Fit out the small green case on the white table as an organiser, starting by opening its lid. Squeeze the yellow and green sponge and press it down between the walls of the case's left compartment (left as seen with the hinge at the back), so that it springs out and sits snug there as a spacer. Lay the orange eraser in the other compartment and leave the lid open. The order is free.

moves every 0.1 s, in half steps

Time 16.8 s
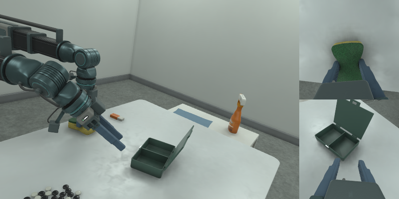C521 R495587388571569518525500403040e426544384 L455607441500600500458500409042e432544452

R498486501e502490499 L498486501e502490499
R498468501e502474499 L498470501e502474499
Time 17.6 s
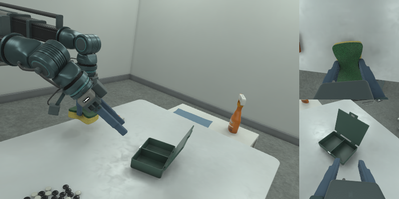C521 R495576388571569518525500403040e426532384 L455595441500600500458500409041e432532452

L528498489
L558496477499498498500
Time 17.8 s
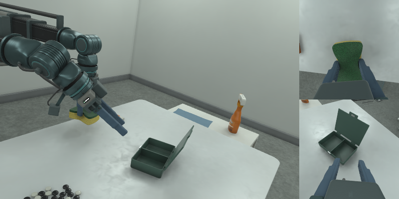C521 R495576388571569518525500403040e426533384 L457596440500600500458500409041e434533451

L584496467499498496500
L595496463499498496500
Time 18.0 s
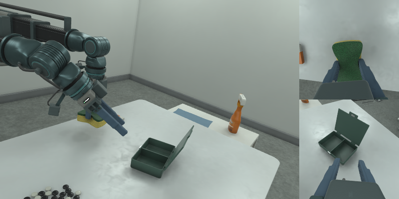C521 R495576388571569518525500403040e426533384 L466596436501600500459500409041e442533448

L603496460499498496500
L603496460499496496500
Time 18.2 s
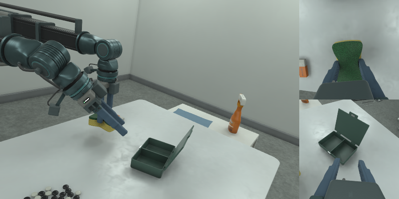C521 R495576388571569518525500403040e426533384 L478596432502600499459500409041e453533444

L603496460499496496500
L603494460497498497500
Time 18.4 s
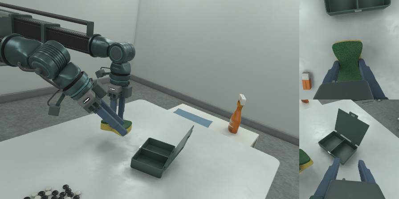C521 R495576388571569518525500403040e426533384 L489596428503600499461500408041e464533439

L603494460496498495500
L601494461
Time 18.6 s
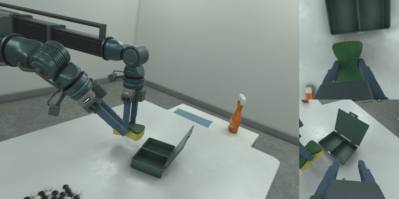C521 R495576388571569518525500403040e426533384 L500596423505600497461499408041e474533436

L603494460499498496500
L599494462499496496500
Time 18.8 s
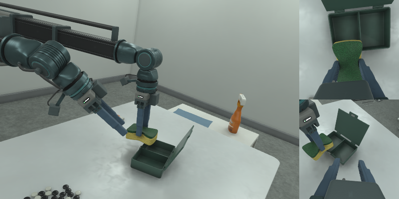C521 R495576388571569518525500403040e426533384 L512596419506600497462499408041e485533431

L580494469499498496500
L556494478499498496500
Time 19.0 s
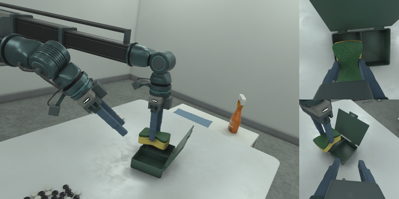C521 R495576388571569518525500403040e426533384 L521596415507600497463499407041e494533428

L526494490
hold
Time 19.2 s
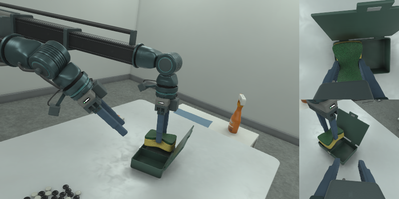C521 R495576388571569518525500403040e426533384 L525596414507600496464499407041e497533426

hold
hold
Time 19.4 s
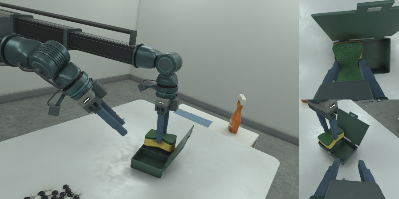C521 R495576388571569518525500403040e426533384 L525596414508600496464499407041e497533427

hold
R498500501 L499500498
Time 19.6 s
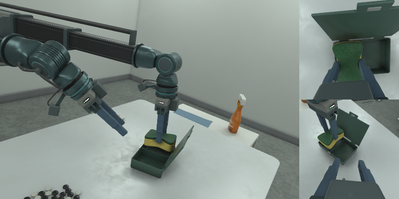C521 R495576388571569518525500403040e426533384 L525596414508600496464499407041e497533427

R498512501e501518497 L499512498e503518497
R498526501e501532497 L498526501e502532499
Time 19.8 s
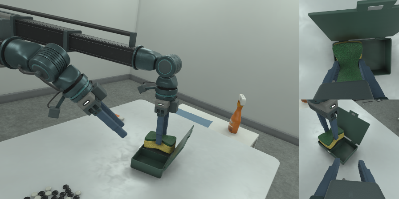C521 R495578388571568518525500403040e426534384 L525598414508600496464499407041e497534426

R497532499e501538497 L498532501e502538499
R497526499e501530497 L498526501e502530499
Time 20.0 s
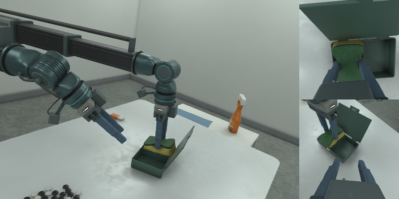C521 R495583388571568518525500403040e426538384 L525602414508600496464499407041e497538427

hold
R498498501
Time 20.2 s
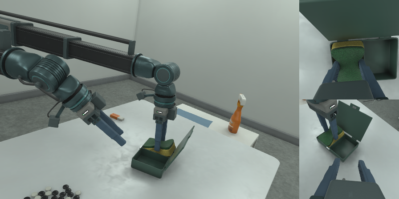C521 R495584388571568518525500403040e426540384 L525603414508600496464499407041e497540427

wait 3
L498496501500500500533
hold
hold
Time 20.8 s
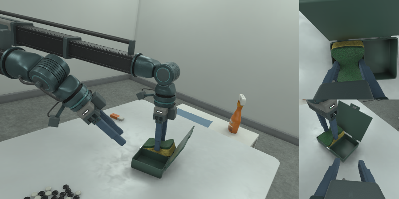C521 R495584388571569518525500403040e426540384 L525603414508600496464499407041e497540427

hold
hold
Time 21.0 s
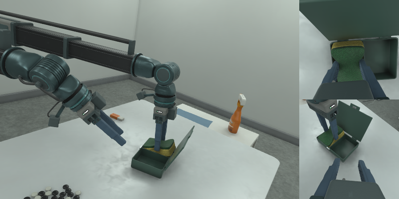C521 R495584388571569518525500403040e426540384 L525603414508600496464499407051e497540427

hold
hold
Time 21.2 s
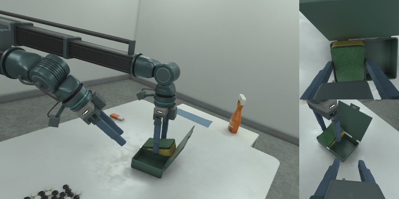C521 R495584388571569518525500403040e426540384 L525603414508600496464499407074e497540427

hold
L497490499495500487500
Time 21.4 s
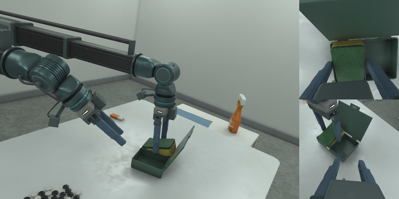C521 R495584388571569518525500403040e426540384 L525603414508600496464499407074e497540427

L497480499485500463500
L500464500479500446500
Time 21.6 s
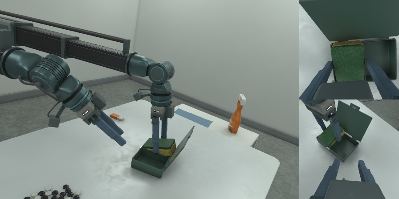C521 R495584388571569518525500403040e426540384 L525602414520598491464499407074e489540429

L506448498480500443500
L513452495484500455460
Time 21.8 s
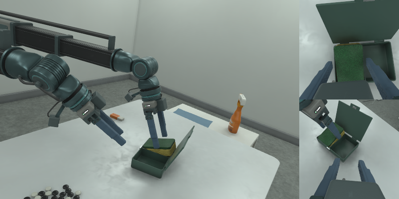C521 R495583388571568518525500403040e426540384 L526597414540590484464500407074e478540434

L521468492491502476460
L521484494496500491460
